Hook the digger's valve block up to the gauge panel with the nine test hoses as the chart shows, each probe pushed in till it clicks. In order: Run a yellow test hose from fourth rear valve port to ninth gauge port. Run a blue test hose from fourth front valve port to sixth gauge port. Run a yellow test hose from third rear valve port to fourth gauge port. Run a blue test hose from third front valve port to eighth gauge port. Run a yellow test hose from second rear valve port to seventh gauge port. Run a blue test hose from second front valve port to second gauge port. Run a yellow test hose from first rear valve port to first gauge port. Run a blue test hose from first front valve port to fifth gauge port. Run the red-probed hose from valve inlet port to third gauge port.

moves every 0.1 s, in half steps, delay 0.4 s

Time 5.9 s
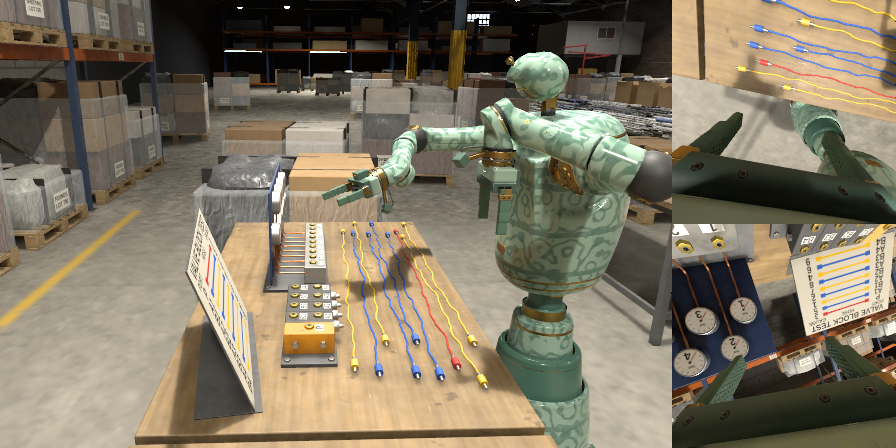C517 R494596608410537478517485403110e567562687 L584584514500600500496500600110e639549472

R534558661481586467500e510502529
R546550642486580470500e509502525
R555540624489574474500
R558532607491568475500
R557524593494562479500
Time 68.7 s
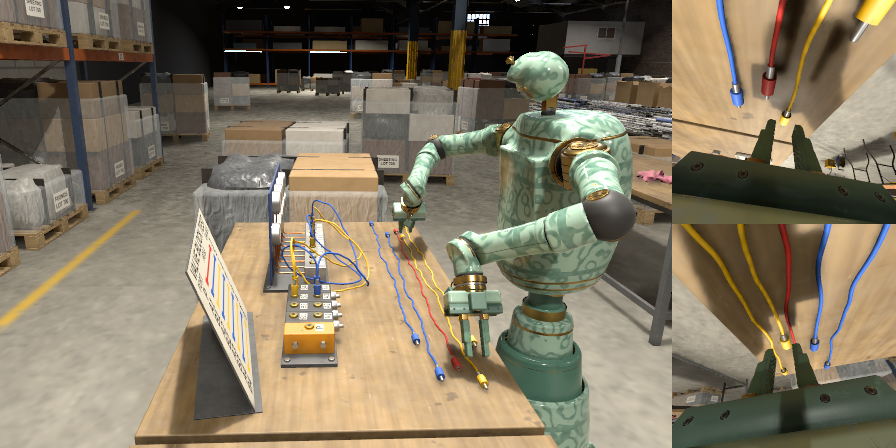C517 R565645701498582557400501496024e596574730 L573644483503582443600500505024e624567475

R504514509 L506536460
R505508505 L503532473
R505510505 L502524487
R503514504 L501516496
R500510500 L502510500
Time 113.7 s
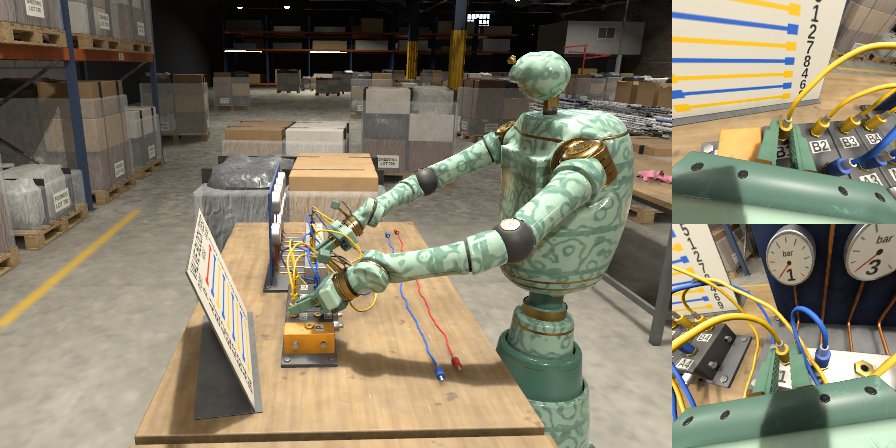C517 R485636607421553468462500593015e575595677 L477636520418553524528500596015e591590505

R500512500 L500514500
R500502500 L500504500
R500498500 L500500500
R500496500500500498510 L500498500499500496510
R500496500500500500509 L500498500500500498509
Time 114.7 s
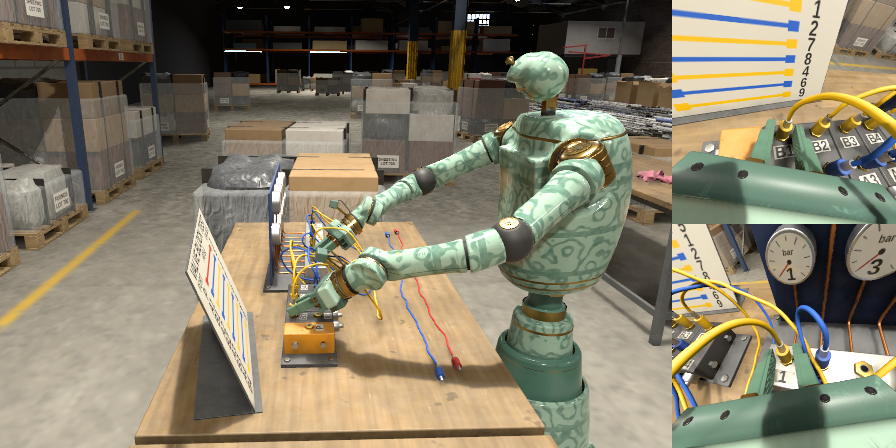C517 R484635607423555468462500593024e574594678 L476636520420556523528500596024e591588504

R548446527507494495500e499474559 L541456490493506495500
R556432536517490491500e496456564 L551448488486512489500
R554426545524484485500 L553442488478516482500
R547428552527482482500 L548440486476520480500
R543434561529480480500 L542438488473522479500
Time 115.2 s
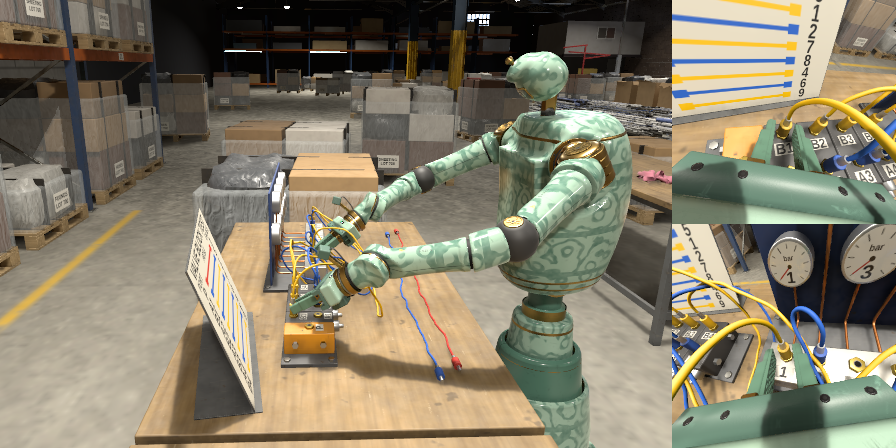C517 R489631609423556468462500593024e575592686 L480633519421556523528500596024e595583497

R544446571531480480500 L542438488473520479500
R546462581531480480500 L548442484473520479500
R548476586529480480500 L557454481473520479500
R548486588529482480500 L564468475473522477500
R550492590531482480500 L568482472473522477500
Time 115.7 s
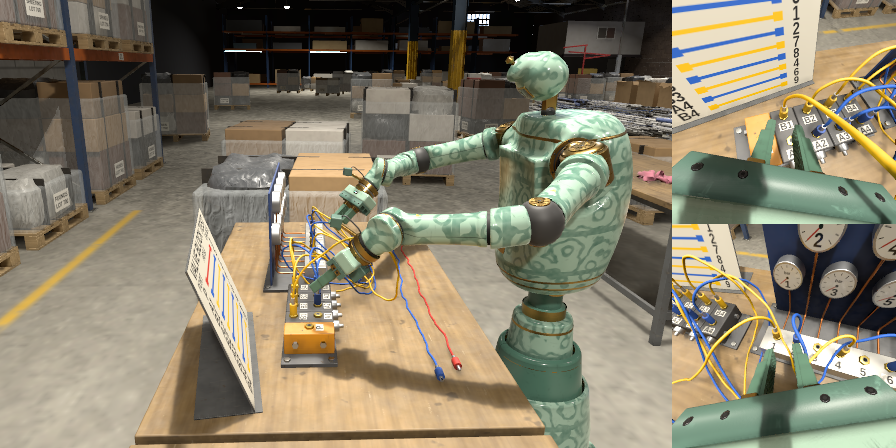C517 R502613622437572472448487584024e574575701 L492617515434572521544514589024e599571488

R550496590531480480500 L570492472473522477500
R550500590529480480500 L572498472471520479500
R550504590529480480500 L574502473471520479500
R550504590529480480500 L574504473473520477500
R550506590531480480500 L572510472473520477500
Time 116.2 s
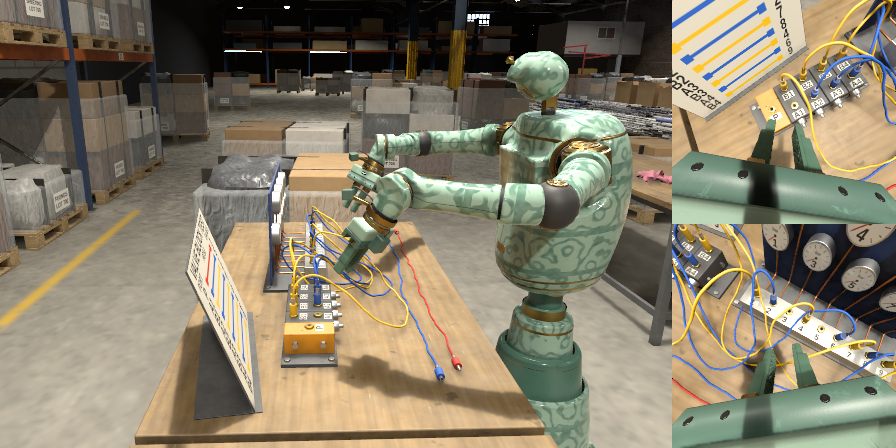C517 R514608644454587484432477569024e580565715 L508608508452587512562524575024e605564484

R548510590531482482500 L570514472473520479500
R548516590531482482500 L570520474473522477500
R550520590531480480500 L568526474473522477500
R548524586529480480500 L564536475473520477500
R547532584529482480500 L560544476473520479500
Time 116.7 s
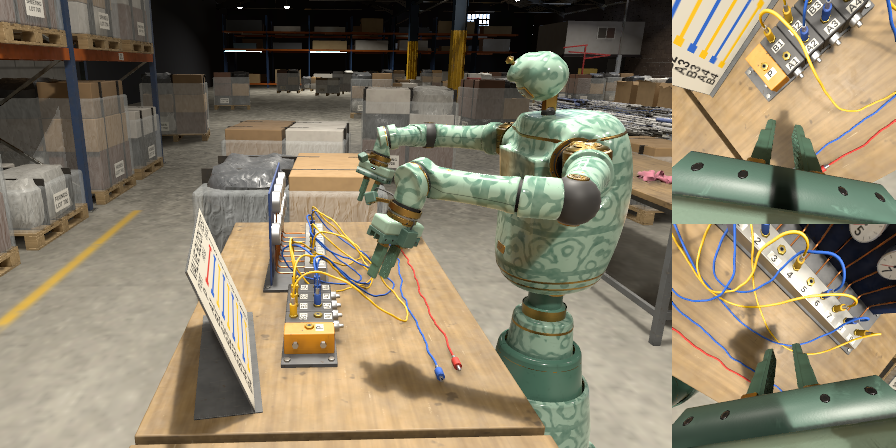C517 R527609667471596501417475549024e588561725 L526610501470595496578527557024e612561479

R546542581529482480500 L553552479473520479500
R544550577531480480500 L546558483473520479500
R541560572531480482500 L540564486473520479500e487514507
R535568562529482482500 L532566488473518479500e480514510
R528570548529482482500 L525564491473518479500
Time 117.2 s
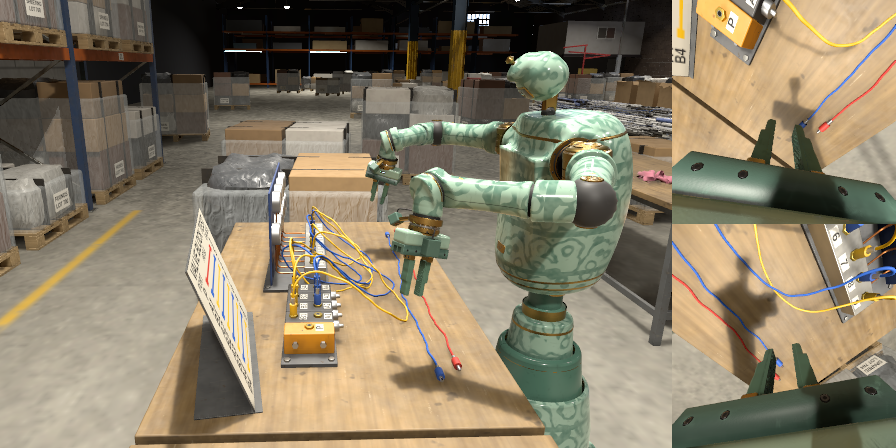C517 R540616689485596522406479528024e596561732 L543619494486596476591522535024e617563477

R521570537529482482500 L519560494473520479500
R515562526526484485500 L513552495476518482500
R510552518520486488500 L509544496481514485500
R506540511515490491500 L508534498488510490500
R505528505509494494500 L504522499493506493500
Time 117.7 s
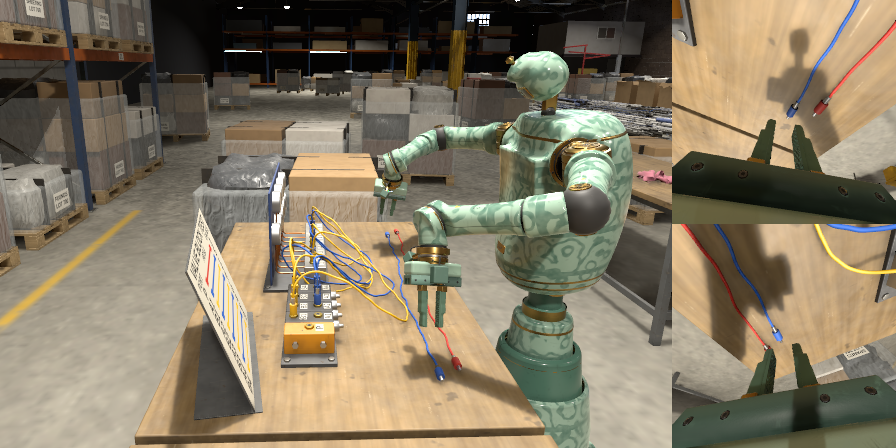C517 R549633705496589545401491507024e598568733 L551635491498589455599510514024e611567480

R502514502 L502510500
hold
hold
hold
R502516520500502500500 L505516475
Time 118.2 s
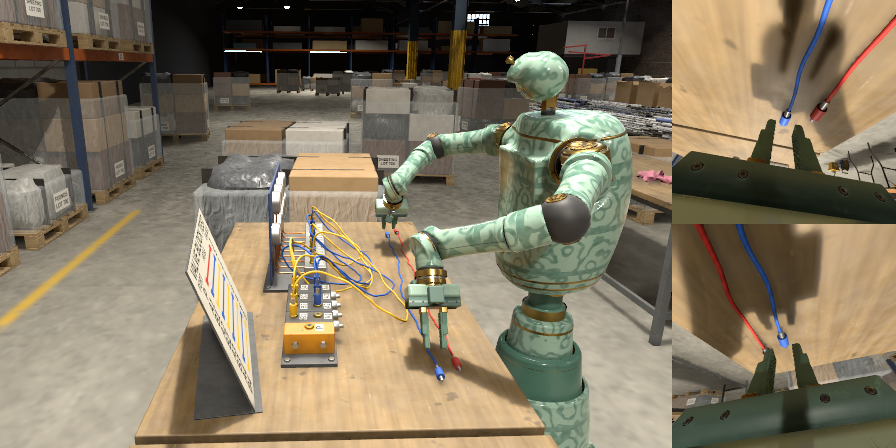C517 R551644709499582557400501497024e595573729 L553645490502582443600500503024e607572483

R501532538500504502500 L507532454498498500500
R501536538 L508536456
R501530526 L505530473
R500524512 L502524487
R501518506 L501518494
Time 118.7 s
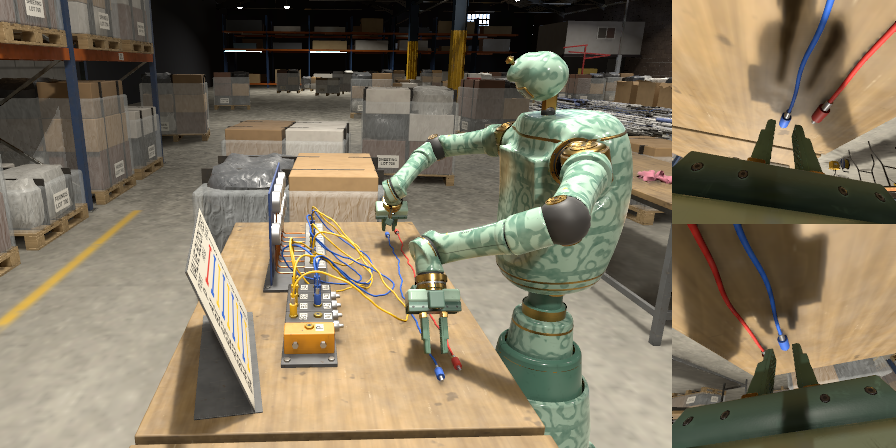C517 R551648713499582557400500498024e596574730 L554648485502582443600500504024e609573483

R500510502 L502512498
R500504500
L500502502
hold
R500502500500500498476 L500502502502500500476
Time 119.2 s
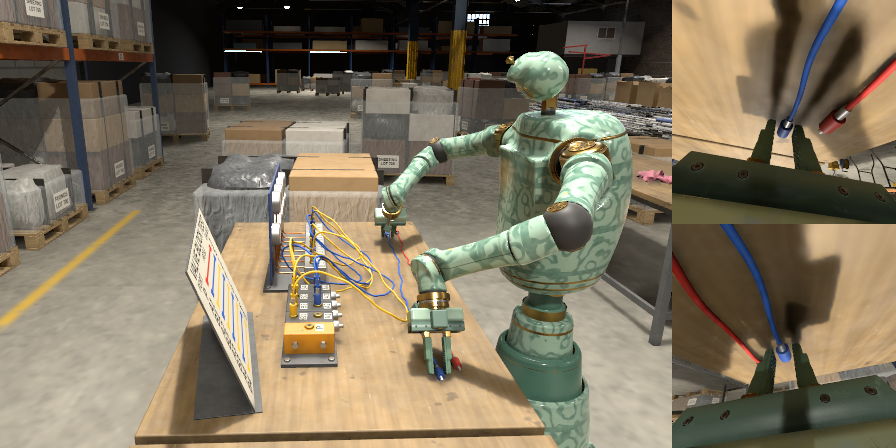C517 R551654717499582557400500499024e598577731 L554654481502582442600500504024e609575483

hold
R502502500
hold
hold
hold
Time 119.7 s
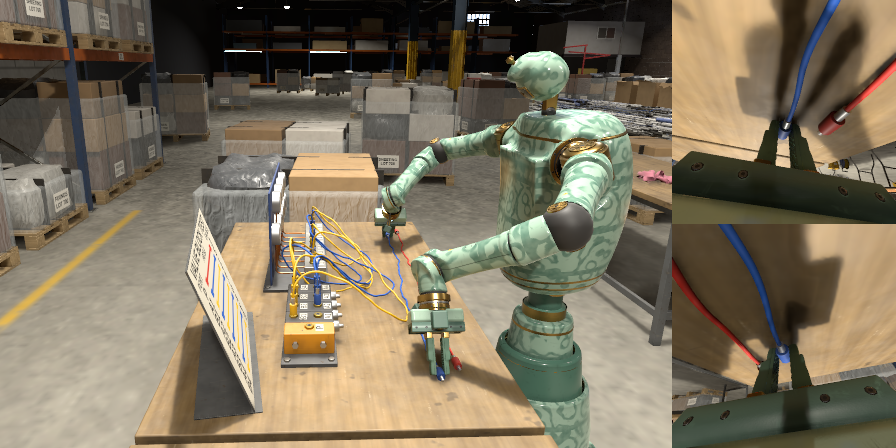C517 R550654716499582557400500499015e597577730 L554654481503582443600500504015e609575483

R503482493494504503500 L499482504505498505500
R502458487489508506500 L498460511510494508500
R498430480482512512500 L499434516517488513500
R497416472476516515500 L498420523522484518500
R493410465473518518500 L495414527526480519500
R490414459473520518500 L492414532526480519500
R486420452473520518500 L489416537526480519500
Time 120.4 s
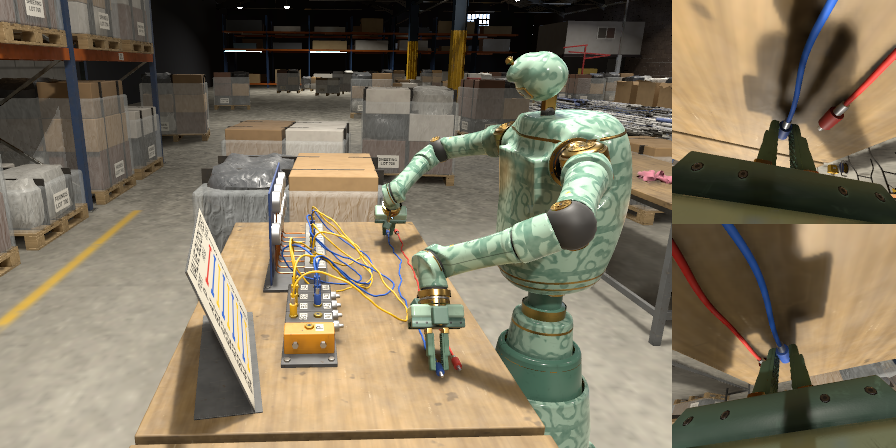C517 R551648715498585553400497503015e600573734 L554649483501585447600504507015e613571480

R483424446473518518500 L485420540526482519500
R478428441473518518500 L482424544526482519500
R473436434471518518500e486474492 L479430549526480519500
R467446427471518518500 L472436556526480519500
R465452425471518518500 L465444560527482521500e489482504
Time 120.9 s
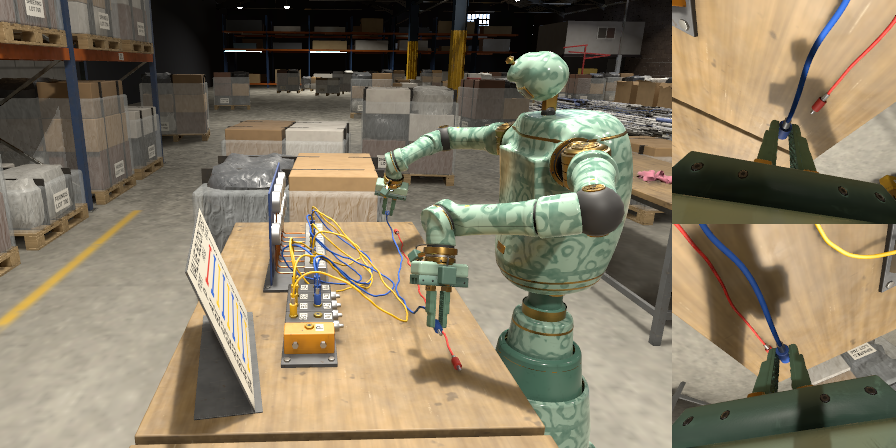C517 R548626704490594532404483521015e604564737 L552627491492594467595518527015e620563476

R461456424473518518500 L454448558527482521500
R457460427473518520500 L446452549527482521500
R448462431473518520500 L437458541527480521500
R442464434471518520500 L427462535527480521500
R435466439471518520500 L421466526527482521500
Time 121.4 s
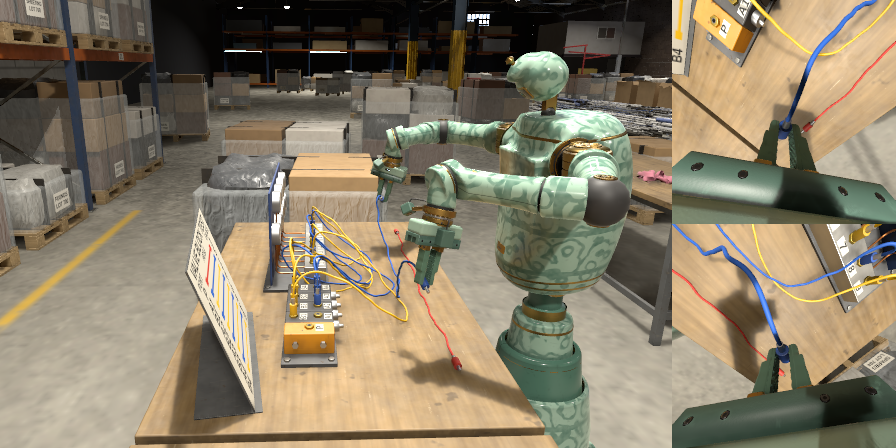C517 R540611686478597510412476542015e599559734 L545610505478597487584525547015e619559476

R428468445471518520500 L418470518527482521500
R421470452471518520500 L416476510527482521500
R419474459471518520500 L414478507527480521500
R413476464473518520500 L412480507527480521500
R412478468473518520500 L411482505525480522500e467508521
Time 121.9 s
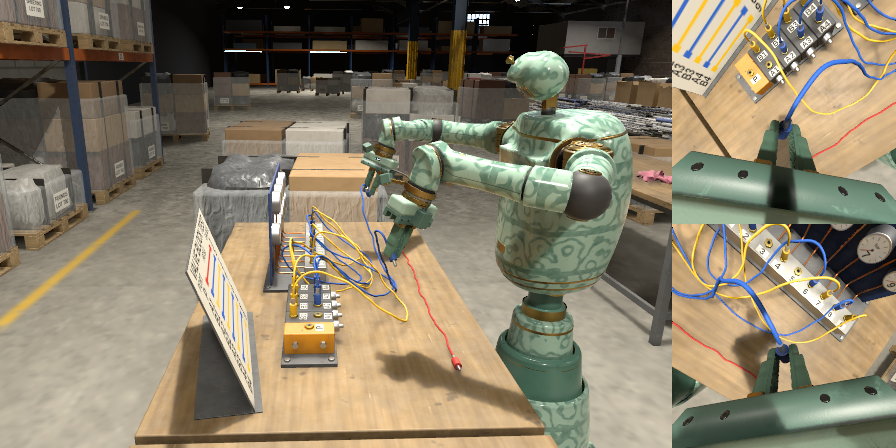C517 R525601668462592492426475562015e591559728 L526600515461592505570526567015e611559480

R411482471473518520500 L413486503525482524500e467510521
R411488475472518522500 L414496500525480524500e470516522
R419512481472518522500 L431524499527480521500
R433540491473518520500 L451554499527480521500
R459570498475518519500 L473578499524482520500
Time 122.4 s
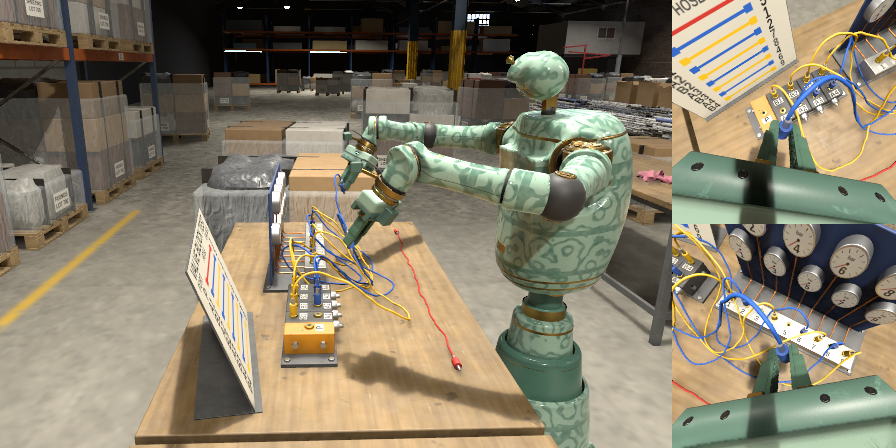C517 R502595658446581478441482578015e583563719 L503595517444581517552518583015e602561486

R480586502477516517500 L492584500520484519500
R494592501480512514500 L503584504517486515500
R496584503486510511500 L507578507514490511500
R496574503491506508500 L506570509510494508500
R496562501e506530491 L506558509
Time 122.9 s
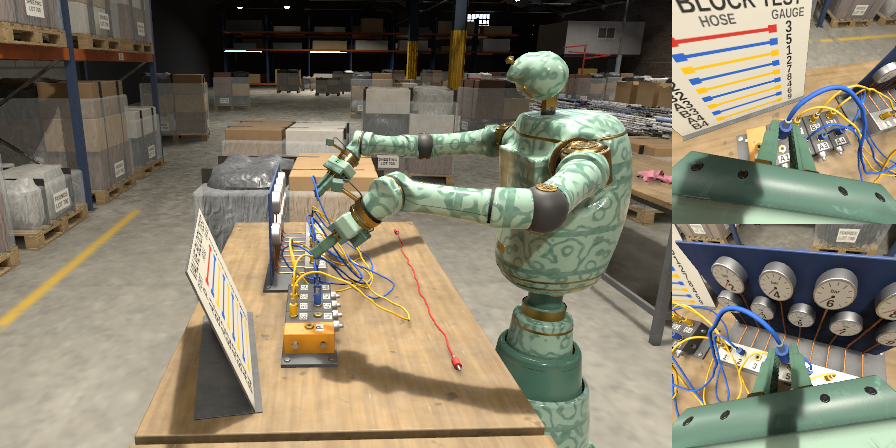C517 R485604654429564470457494590015e582576715 L489606518427564524535506593015e601572488

R496546499498502502500e500518490 L506542509500498502500
R496534501 L506528509
L505514507
R500504500
hold
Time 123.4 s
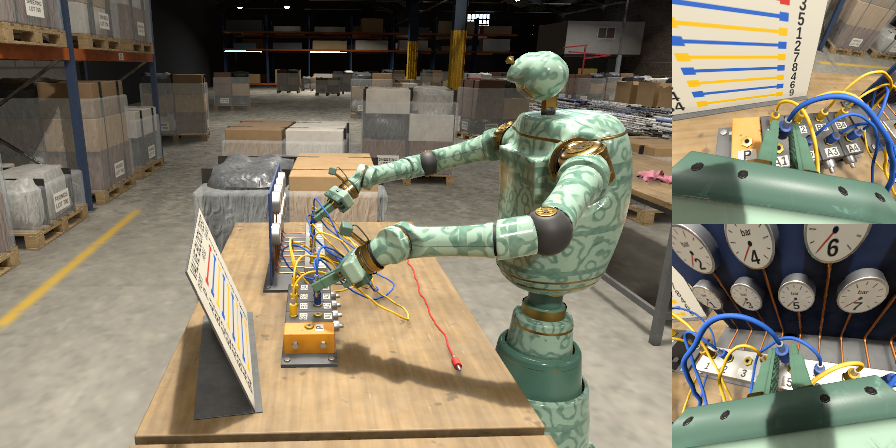C517 R483623655423556469462500593015e585587713 L490624520421556524529500596015e603580489

hold
L500500500
R500506500 L500506498
R498520500 L497522496
R498528500500498498500 L497530496
R498524500 L498528498
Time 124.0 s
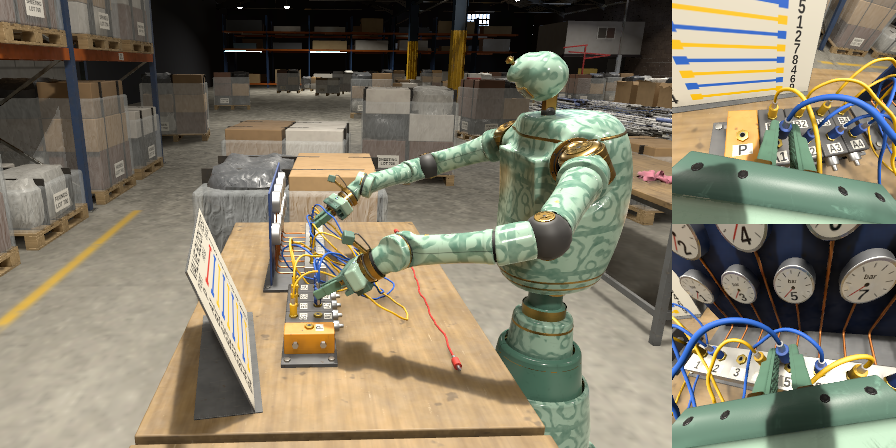C517 R483627655423555469463500593015e585588713 L491627521420556523528500596015e603581489

R500514502 L500516500
R504506501 L504506499
R504502501 L506502499
L506504499
R502502500 L502504500
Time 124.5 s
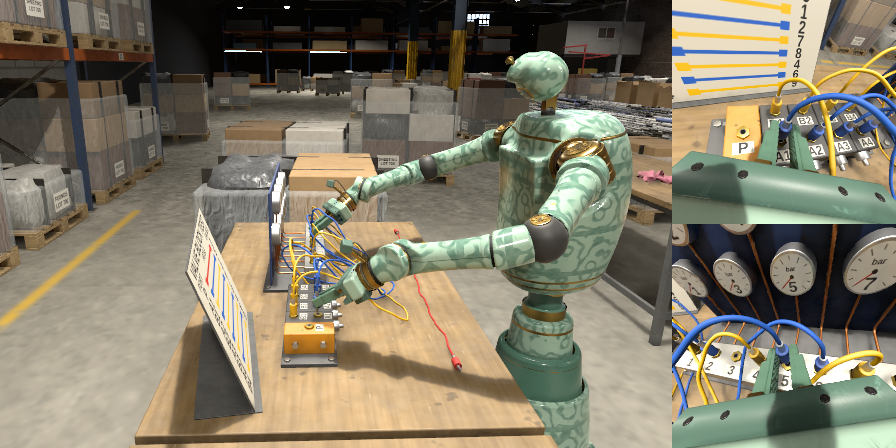C517 R482632655423556469462500593015e585590711 L490633520421556524528500596015e602584491

R502506500 L500508498
R502510500 L500510498
hold
hold
hold
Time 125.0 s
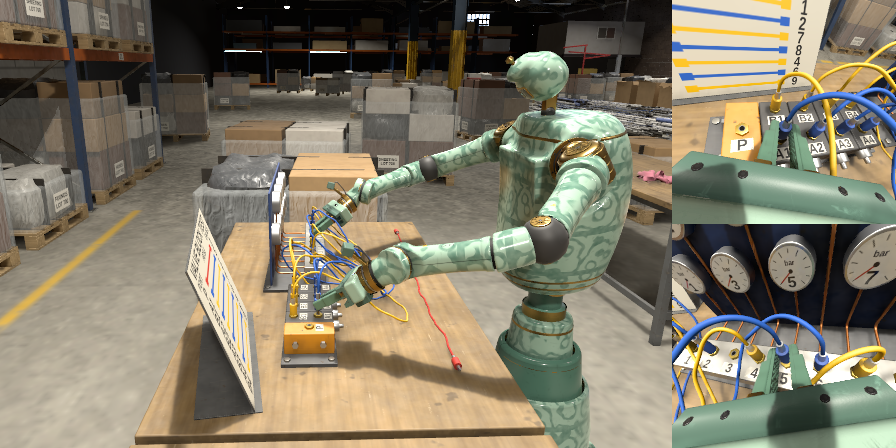C517 R483633655423556468462500593015e585590711 L491634520420556524529500596015e602584490

R502510500 L500508498
R502518500 L500514498
R500522500 L500520498
R500524500 L500524498
R500528500 L498530498
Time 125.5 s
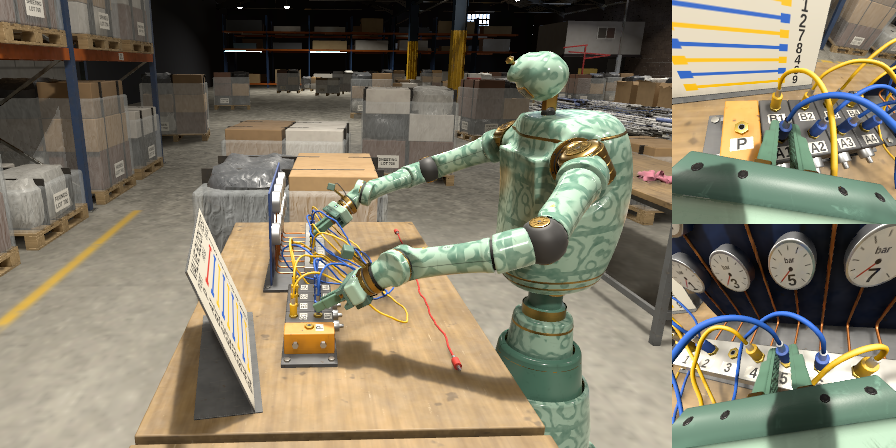C517 R483634655423555468462500593015e585591711 L491635520420555524529500596015e602585491

R500530500 L498530498
L500528498
hold
hold
R500514500 L500516498
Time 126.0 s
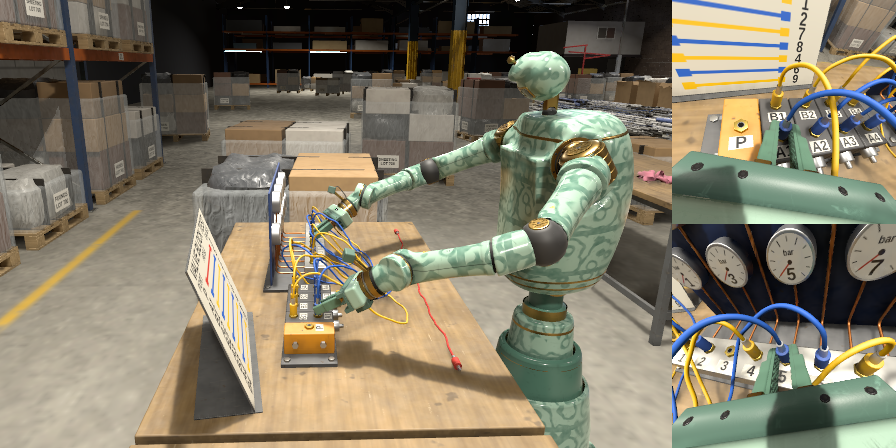C517 R483636655422554468462500593015e585592710 L491636520419553524529500596015e602586492

R500502500 L500504498
R500500500 L500500498e495486497
R500498500500500498510 L500500498499500496510
R500498500500500500509 L500500498500500498509
hold
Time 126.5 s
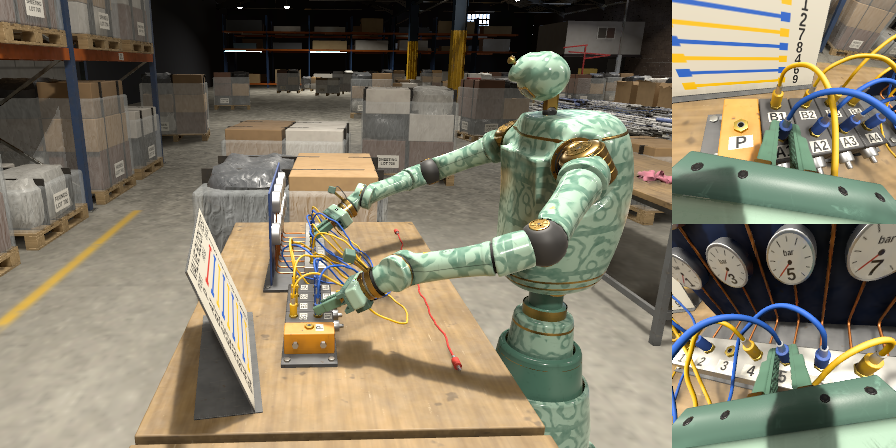C517 R482636655423555468462500593015e585592710 L491637520420555524529500596015e602586491

L500498500
R504496501 L502496500
R518484507 L513486495
R531470512502500498500 L527472493
R543452520507496495500 L541458490493506495500
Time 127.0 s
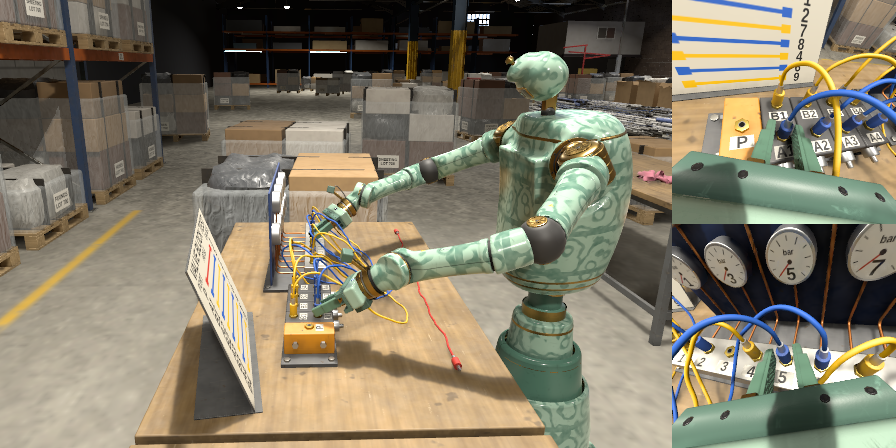C517 R482635655423556468462500593024e585592710 L490637520421556524529500596024e601584491

R550440525515490491500 L547450489486512489500
R550436529524484485500 L547444489478516484500
R549436531527482480500 L545442489474518481500
R547434534529480480500 L541440490473520479500
R548438537529480480500 L539440490473522477500
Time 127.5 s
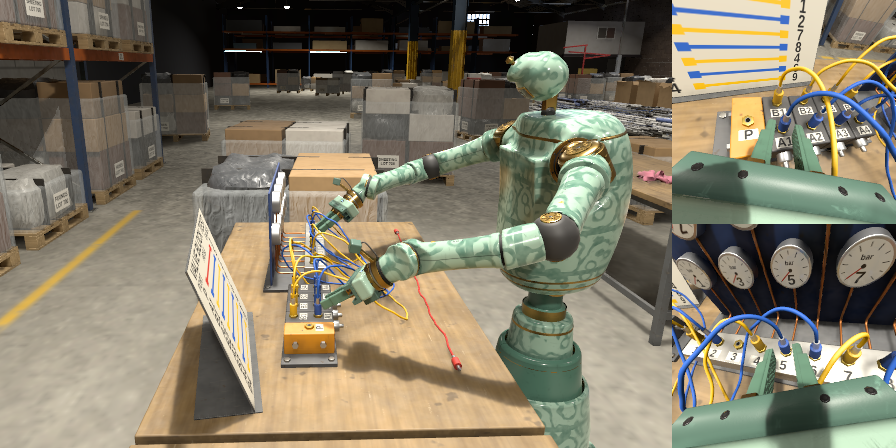C517 R491626658426560469459497591024e589586719 L498629518424560524532503595024e607579485

R554452545529480480500 L545444491473522477500
R559466554529480480500 L553450488473520479500
R565480559529480480500 L560464484473520479500
R566488558529480480500 L568476483471520479500
R565496559529480480500 L570490482471520479500
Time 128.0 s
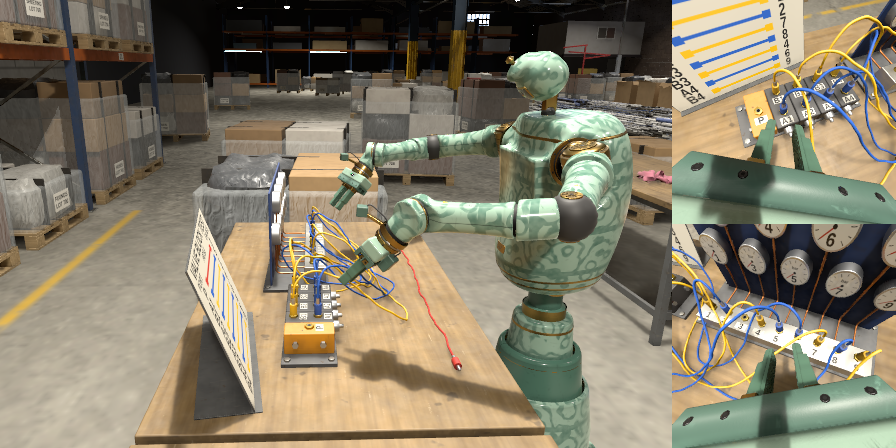C517 R503611668442578475443483581024e592571727 L509614515440578519550517585024e610568481

R565500559531480480500 L572498482473520477500
R565502559531480480500 L572502482473520477500
R566506558529482480500 L574506481473520477500
R566508558529482480500 L572510482473520479500
R567512560529480480500 L572516482473520477500
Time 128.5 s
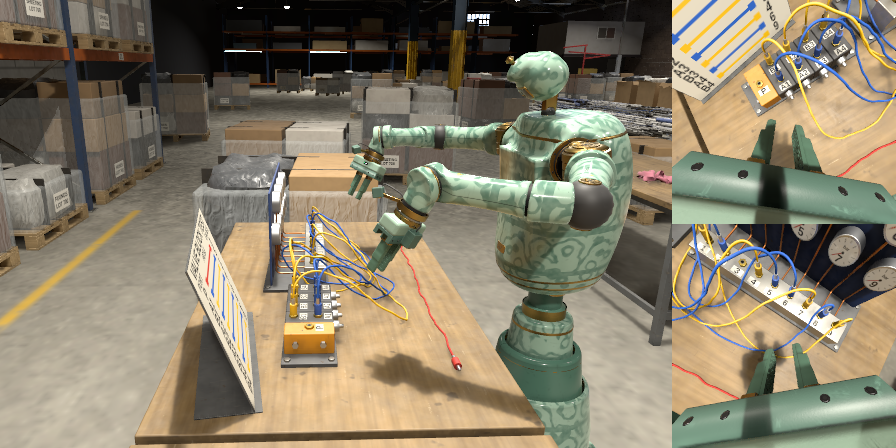C517 R520608683459591489427475563024e599564734 L526608510458590507567526570024e615562478

R565516559529480480500 L570524482473520477500
R562522557529482480500 L566530483473520477500
R560530556529482480500 L560538484473520479500
R559538554531480480500 L556546485473520479500
R555546550529480480500 L550552486473520477500
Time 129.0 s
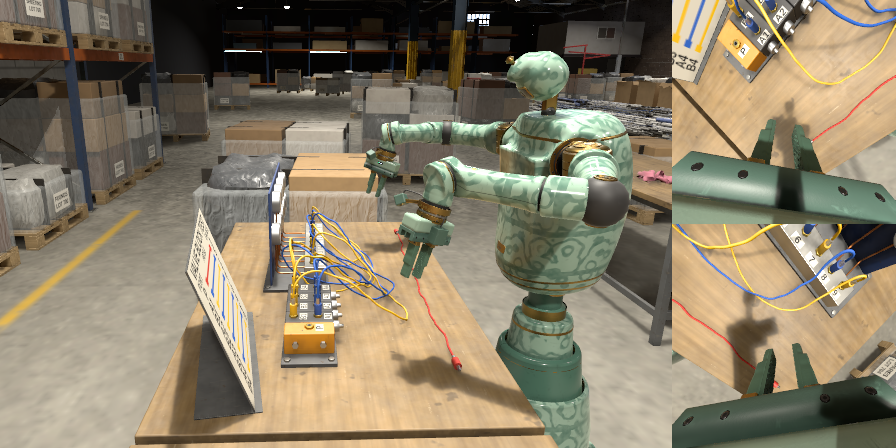C517 R537611698476597507413475543024e607561739 L544612505476596490583526550024e621561476

R550554545529482480500 L545558489473520477500
R544564538529482482500 L537564491473518479500
R537568532529480482500e491514496 L529566494474518481500e472516512
R529568525529480482500 L522564496473520479500
R520564520527482482500 L515556495473520479500
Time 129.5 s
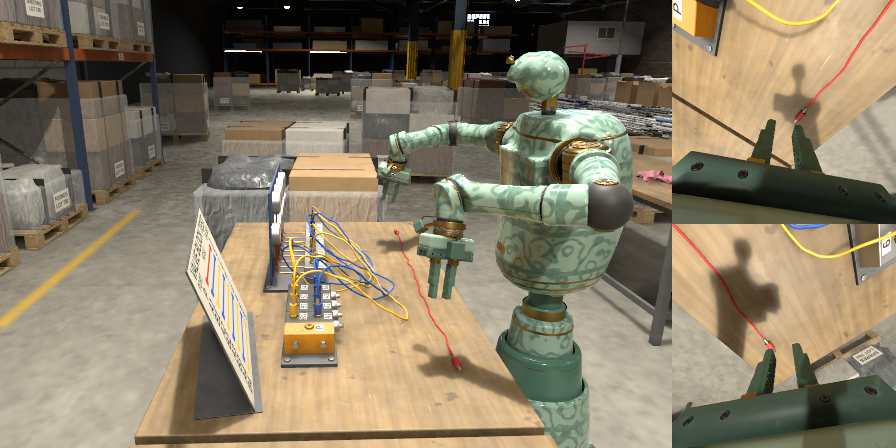C517 R552622711489595529404483521024e613563742 L558624501491595469594518528024e621563476

R514558511525484483500 L512550498478516482500
R512548508522486486500 L508542498481514485500
R509534504515490491500 L506532501486510491500
R505524503507496496500 L504520501493506495500
R502512502504498499500 L502510500498502498500
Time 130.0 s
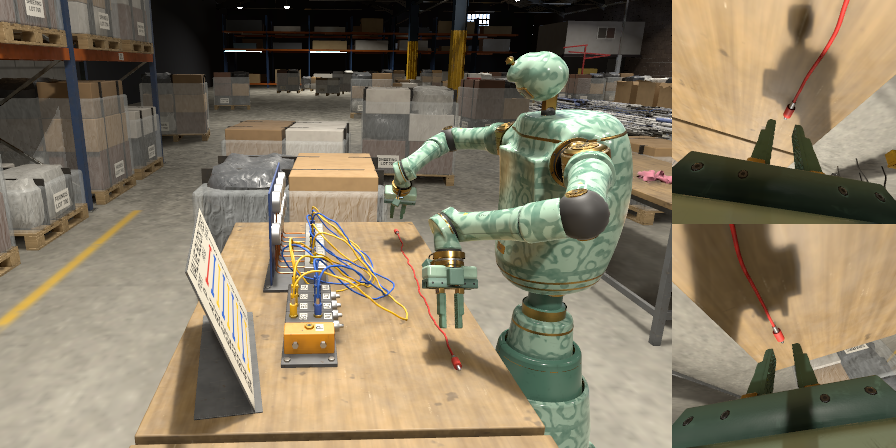C517 R559639717497586551400496502024e608569739 L563640500500586449599505509024e612569480

hold
hold
L502498500500500500500
R501502504 L502502498
R503516524498498500500 L504516479
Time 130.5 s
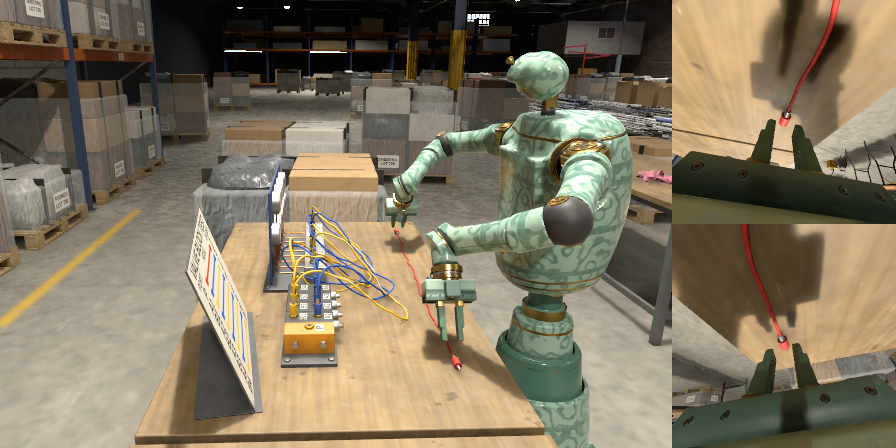C517 R560645718498582558400500497024e605572737 L564645499502582443600500504024e609572482

R504532542498496500500 L508530460500500498500
R504534540 L506532460
R501530526 L503528473
R498524513 L502524487
R499518506 L501518496
R502510502 L500512500
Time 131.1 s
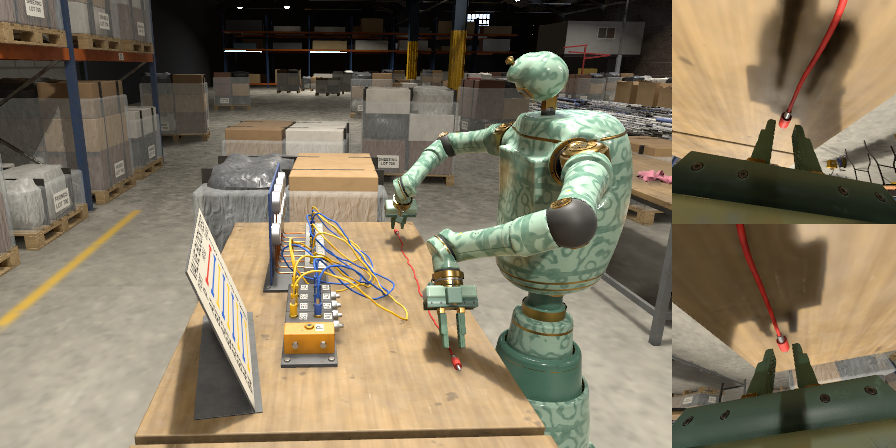C517 R560649724497582557400500495024e608573739 L565649494503582442600499504024e612574481

R502504500
R500502500
hold
R502502500500500498476 L502502500500500500476
hold
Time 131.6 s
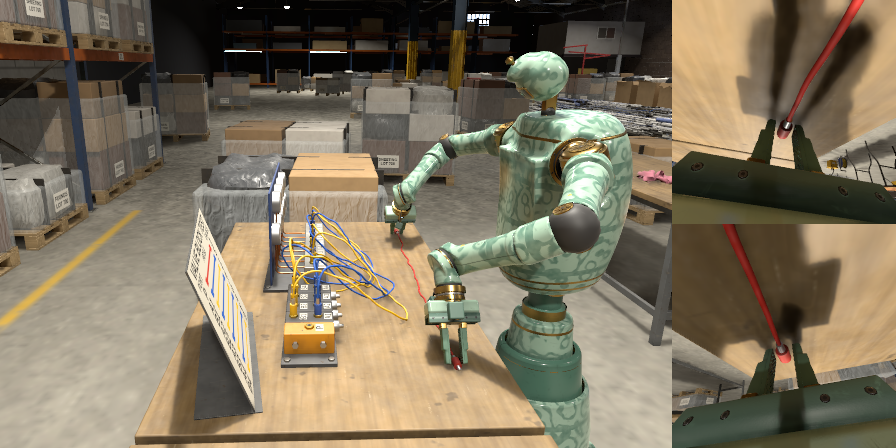C517 R560654726497582557400500495024e609574738 L565654491502582442600499503024e612575481

hold
hold
hold
hold
R501478494494502503500 L501482504505498503500
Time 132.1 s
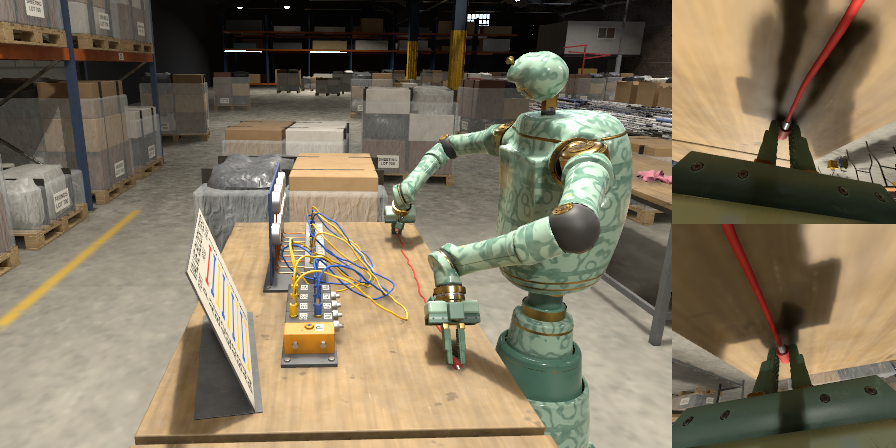C517 R560654726497582557400500495015e608574738 L565654491502582442600500503015e612575481

R501452484489506506500 L500460510509494506500
R497424472483512509500 L497434515516488511500
R494410458478516512500 L493420518522484516500
R487406445474518515500 L490414520524482518500
R484410438473518518500 L485416519524482518500
R476420429475518517500 L477418519524482518500
R472428422474518515500 L469420520524482520500
